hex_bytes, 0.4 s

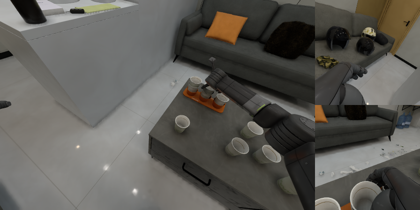R 363 460 536, -10 86 51, 98 0 19, 77, tips 15 0 125, 21 93 126, 4 93 126, -12 93 121, -28 94 107. L -357 205 123, -33 56 76, 92 0 40, 96, tips 15 12 123, 21 -106 124, 4 -106 125, -13 -107 122, -28 -104 102. Base. Camera 1029, 6 78 63, 100 -8 0

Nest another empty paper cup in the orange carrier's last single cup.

7D76645CC8237DE7A21D77FF7CC8008018318007FF8318007FF8318007FE8337E4800800800800800800000800800800800800800800800800800800800800800800800800800
